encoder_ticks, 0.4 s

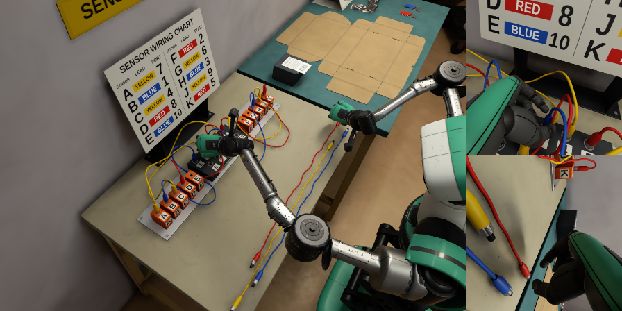R joints 144 63 -128 135 -134 98 -128, 487 -327 895, -1 -73 -68, 100 -1 0, 11, tips 15 28 124, 15 65 125, 7 44 74, -10 40 66, -21 39 60. L joints 111 21 -94 53 64 -43 96, 833 83 929, 39 -56 -73, -82 -57 0, 9, tips 15 -29 125, 15 -64 126, 6 -44 74, -10 -40 66, -21 -39 60. Torso joints 130. Base. Camera 346 692 1805, 33 -53 -78, -84 -55 2
3690,2769,589,3583,525,3168,589,11,15,28,124,15,65,125,7,44,74,-10,40,66,-21,39,60,3312,2281,981,2657,2778,1555,3142,9,15,-29,125,15,-64,126,6,-44,74,-10,-40,66,-21,-39,60,130,0,0,2048

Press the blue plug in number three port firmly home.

3690,2768,589,3583,525,3167,589,11,15,28,124,14,65,125,6,44,75,-10,40,66,-21,39,60,3309,2275,983,2643,2782,1559,3134,0,15,-38,125,16,-56,126,6,-44,74,-10,-41,66,-21,-40,59,130,0,0,2048
